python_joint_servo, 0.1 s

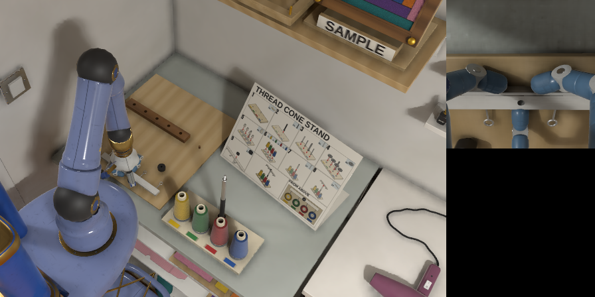R joints -19 35 4 141 -27 5 -11, 323 110 6, 1 0 -100, 50 86 1, 29, tips 0 -23 130, 18 9 130, -21 12 131. Torso joints 581. Base. Camera -275 -647 1439, 50 32 -80, 59 -81 4
arm.servo_j([-0.333, 0.606, 0.066, 2.458, -0.473, 0.080, -0.184])
arm.gripper.move(0.029)
arm.move_thumb(0.000, -0.023, 0.130)
arm.move_index(0.018, 0.009, 0.130)
arm.move_middle(-0.021, 0.012, 0.131)
torso.move(0.581)
base.move(0.000, 0.000, 0.000)

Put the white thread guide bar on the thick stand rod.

arm.servo_j([-0.340, 0.617, 0.059, 2.456, -0.474, 0.072, -0.183])
arm.gripper.move(0.013)
arm.move_thumb(0.000, -0.022, 0.131)
arm.move_index(0.015, 0.008, 0.130)
arm.move_middle(-0.017, 0.009, 0.130)
